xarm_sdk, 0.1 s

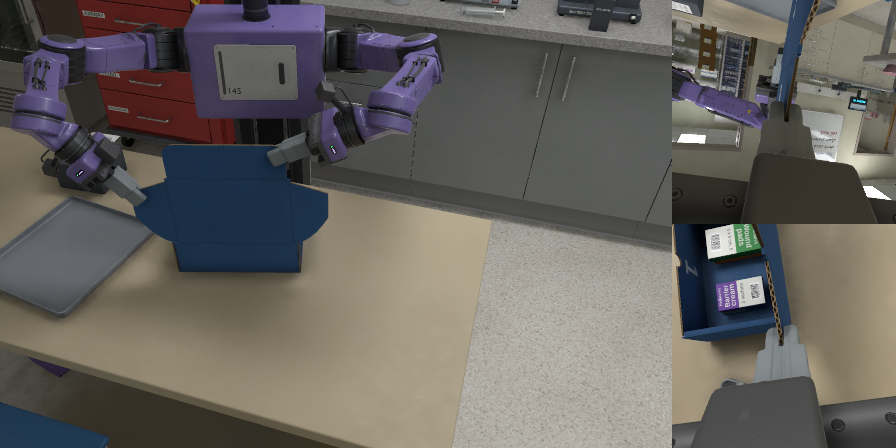R 633 -169 1045, 0 62 -79, 100 0 0, 2. L 634 92 1136, -1 -91 -40, 100 -1 0, 2. Base. Camera 1507 190 1716, -76 0 -64, 0 100 0
right.set_servo_cartesian([632.7, -169.2, 1045.3, 179.8, -38.1, 90.1])
right.set_gripper_position(19)
left.set_servo_cartesian([634.1, 91.8, 1135.6, 179.9, 66.2, 89.5])
left.set_gripper_position(20)
base.move(0.0, 0.0, 0.0)

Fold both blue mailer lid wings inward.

right.set_servo_cartesian([632.2, -168.8, 1045.9, 179.8, -38.2, 90.1])
right.set_gripper_position(0)
left.set_servo_cartesian([627.6, 91.8, 1134.3, 160.8, 64.9, 72.1])
left.set_gripper_position(1)
base.move(-0.1, 0.0, 0.0)
